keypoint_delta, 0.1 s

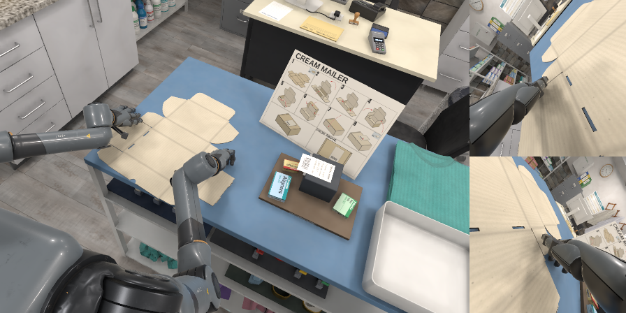R 66 908 652, 36 93 3, 18 -10 98, 0, tips 67 95 80, 27 81 105, 6 85 111, -16 79 106. L -305 914 803, -16 98 7, -33 2 -95, 27, tips 58 -103 74, 33 -140 100, 6 -153 102, -22 -144 97. Base. Camera 1767, 9 78 62, 99 -12 0

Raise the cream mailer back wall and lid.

R498506497499501500499501500t500501500i500500500m500500500r500500500 L498507497499500496501500504t500500500i500498497m500500500r500500500 B500500500
